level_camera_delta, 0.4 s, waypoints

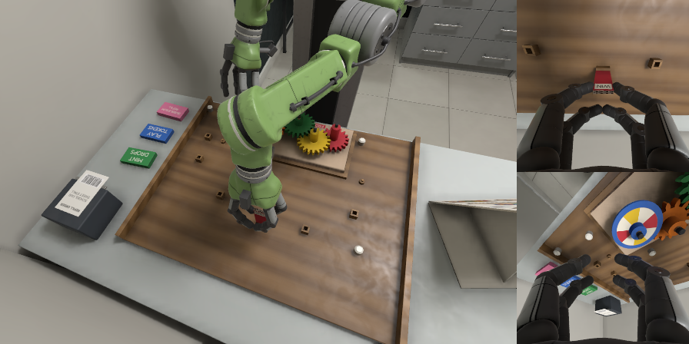R -102 464 549, -31 93 -20, 53 0 -85, 34, tips 18 -25 147, 18 25 146, -18 23 146, -18 -23 146. L -50 507 212, -6 98 -16, 93 0 -36, 23, tips 19 20 146, 18 -19 146, -18 -8 142, -18 7 142. Base. Camera 596, -8 84 54, 100 9 0

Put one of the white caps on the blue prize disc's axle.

R440535542499560504501t500499500i500501500m500501500r500499500 L500500500500500500485t500491497i500513496m500500500r500499500 B500500500
